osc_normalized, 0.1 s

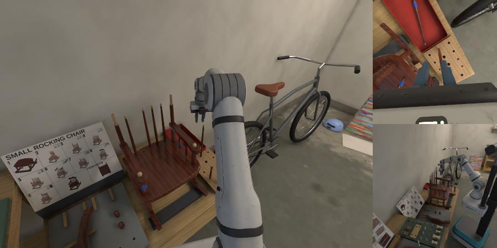R 720 -92 320, 7 0 -100, -8 -100 0, 25. Base. Camera 7 133 907, 75 -16 -64, -20 -98 0

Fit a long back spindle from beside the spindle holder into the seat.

[-0.072, -0.030, 0.050, 0.004, 0.043, -0.031, 0.55, 0.000, 0.000, 0.000]
